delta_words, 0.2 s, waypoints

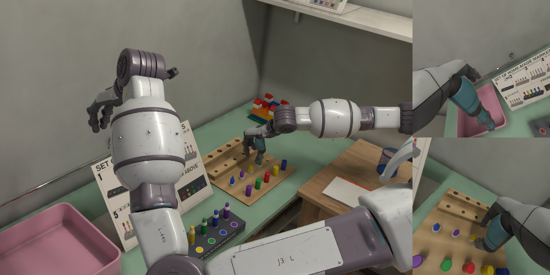R 240 959 1378, 1 100 0, -58 1 82, 20, tips 21 30 153, 23 87 155, 8 54 93. L -191 585 908, 0 100 0, 77 0 -64, 119, tips 22 14 152, 30 -130 154, 6 -130 154. Base. Camera 1050, 3 54 84, 100 -6 0

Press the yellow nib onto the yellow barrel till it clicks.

R down 2 away 1 tipaway 0t500499500i499500500m500500500 L right 0 B500500500
